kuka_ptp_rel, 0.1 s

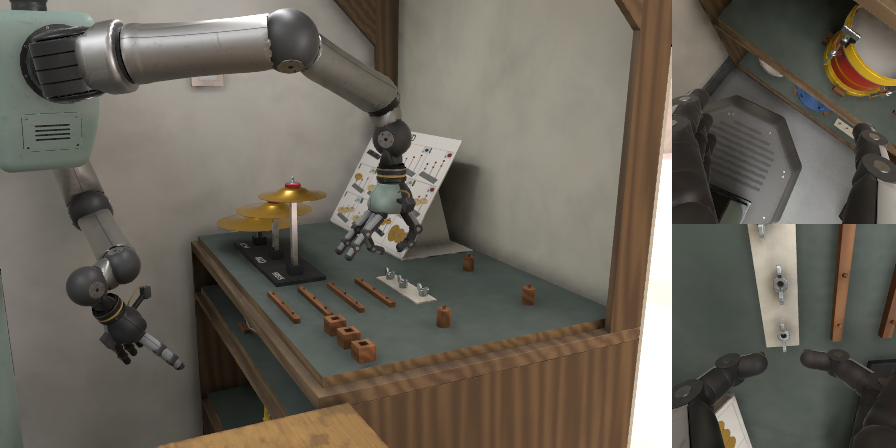R joints 100 37 -125 69 -66 17 -47, 626 -360 880, 0 0 -100, -99 17 0, 27, tips 0 -23 129, 23 102 129, 0 21 131, -23 103 129. L joints 16 -4 -95 82 -69 -107 -84, 207 -81 650, 53 15 -83, 37 -93 6, 126, tips 0 76 145, 23 -74 147, 0 -74 147, -23 -74 147. Torso joints 742. Base. Camera -155 -1371 1254, 52 82 -24, 84 -54 -1

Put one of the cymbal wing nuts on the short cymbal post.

R: PTP_REL {A1 -0.62, A2 -0.12, A3 0.01, A4 -0.24, A5 0.48, A6 -0.23, A7 0.06}
R: GRIP(27.2)
L: PTP_REL {A1 -0.03, A2 0.01, A3 0.03, A4 0.03, A5 0.00, A6 -0.05, A7 -0.03}
